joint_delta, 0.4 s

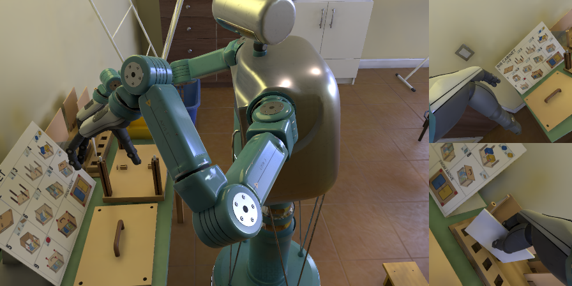R joints 68 29 -53 74 48 -63 15, 667 -190 855, 1 0 -100, 95 32 1, 0, tips 16 40 125, 24 54 125, 8 53 126. L joints 86 68 -31 119 80 -107 41, 449 347 1139, 0 0 -100, -100 0 0, 96, tips 15 12 123, 21 -106 124, 4 -106 125. Torso joints 249. Base. Camera 246 951 1597, -2 -82 -57, -100 3 -1

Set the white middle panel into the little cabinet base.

R480546487585623511344500t502522490i498491496m497488494 L501500500500500500500500 B500500500
